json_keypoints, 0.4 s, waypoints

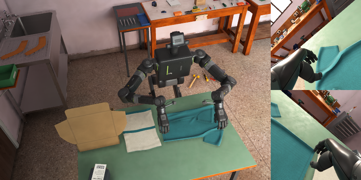R 571 -216 77, -1 0 -100, 100 -1 -1, 34, tips 15 22 125, 21 71 125, 4 72 125, -13 72 121, -27 74 109. L 628 158 78, -1 0 -100, -100 2 1, 46, tips 15 -16 124, 21 -77 125, 4 -77 125, -13 -77 121, -28 -79 109. Base. Camera 1613 -520 1499, -73 8 -68, 19 98 -8
{"right": {"points": [571.2, -215.4, 197.2, 543.4, -215.4, 77.4, 597.8, -216.0, 77.1], "thumb": [14.7, 21.9, 124.7], "index": [21.1, 71.2, 125.1], "middle": [4.0, 71.5, 125.2], "ring": [-12.8, 71.7, 121.4], "little": [-27.5, 74.0, 109.2]}, "left": {"points": [628.5, 157.6, 198.2, 594.7, 158.2, 78.5, 660.3, 157.0, 77.9], "thumb": [15.2, -16.5, 124.4], "index": [21.2, -77.2, 125.3], "middle": [4.1, -77.0, 125.3], "ring": [-12.7, -77.3, 121.4], "little": [-28.0, -79.5, 109.4]}, "base": [0.0, 0.0, 0.000]}

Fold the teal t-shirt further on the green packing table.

{"right": {"points": [628.2, -220.0, 165.5, 601.0, -219.9, 45.5, 655.3, -220.6, 45.4], "index": [21.1, 71.4, 125.1], "middle": [4.0, 71.1, 125.2], "ring": [-12.8, 72.4, 121.4], "little": [-27.4, 73.6, 109.2]}, "left": {"points": [703.2, 135.4, 167.0, 670.3, 135.9, 47.0, 735.9, 134.7, 47.0], "thumb": [15.0, -16.4, 124.3], "index": [21.3, -77.1, 125.2], "middle": [4.1, -76.9, 125.2], "little": [-27.9, -79.5, 109.4]}, "base": [0.1, -0.1, 0.000]}
